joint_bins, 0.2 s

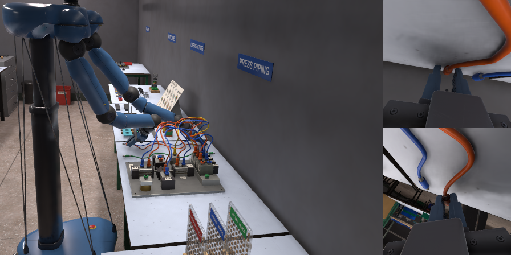R joints -40 21 60 40 -102 19, 304 151 835, -64 28 -71, 18 -85 -50, 12. L joints 0 32 37 -25 -21 -149, 753 250 819, 75 15 -64, -20 98 0, 24. Torso joints 736. Base. Camera 472 -1861 1559, 9 95 -29, 100 -7 7

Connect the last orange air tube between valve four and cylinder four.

128 128 128 128 128 128 0 128 128 128 128 128 128 0 128 128 128 128
